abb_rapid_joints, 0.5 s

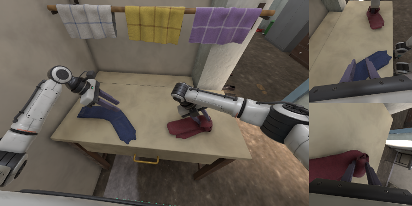R joints 69 16 -90 75 49 -109 -129, 513 -217 816, 8 -60 -79, 11 -79 61, 40. L joints 28 38 -13 94 72 -92 -50, 509 240 880, 19 -53 -83, -94 -33 0, 38. Torso joints 373. Base. Head 6 49. Camera 148 8 1339, 66 7 -75, 10 -100 0
T_ROB_R: MoveAbsJ [68.6,16.0,-90.3,74.8,48.9,-108.8,-128.7], vmax, fine, tool0;
T_ROB_R: g_MoveTo 39.6;
T_ROB_L: MoveAbsJ [28.1,38.5,-12.8,94.3,72.0,-92.1,-50.4], vmax, fine, tool0;
T_ROB_L: g_MoveTo 38.1;
Set_torso [372.8];
Set_base [0.0,0.0,0.0];
Set_head [5.7,48.7];

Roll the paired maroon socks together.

T_ROB_R: MoveAbsJ [76.3,16.9,-94.8,79.0,60.3,-106.0,-124.8], vmax, fine, tool0;
Set_base [0.1,0.0,0.0];
